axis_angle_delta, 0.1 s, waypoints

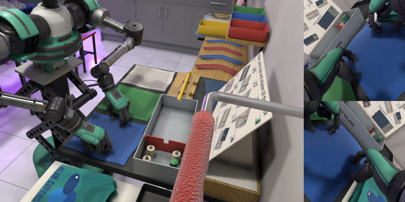R 488 -315 17, 0 1 -100, 89 46 0, 36, tips 15 22 123, 23 73 125, 6 73 125, -10 40 66, -21 39 59. L 465 -140 17, 0 -1 -100, -97 22 0, 40, tips 15 -19 124, 24 -74 125, 6 -74 125, -10 -40 66, -21 -39 59. Base. Camera 909 -796 664, -33 75 -57, 90 43 4

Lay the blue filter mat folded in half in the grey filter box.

right position: 0.0 0.0 -0.2; rotation: -0.96 -0.03 0.29 0.6; gripper: 1.7; thumb: 0.1 1.5 -0.3; index: -0.1 -0.7 -0.2; middle: 0.0 -0.8 -0.2; ring: 0.0 0.0 -0.2; little: 0.1 0.0 -0.2
left position: 0.0 0.0 -0.2; rotation: 0.39 0.92 0.03 0.2; gripper: 3.7; thumb: 0.0 -0.3 0.0; index: 0.0 0.2 0.0; middle: 0.0 0.2 0.0; ring: 0.0 0.0 0.0; little: 0.0 -0.1 -0.1
base: 0.0 0.0 0.0
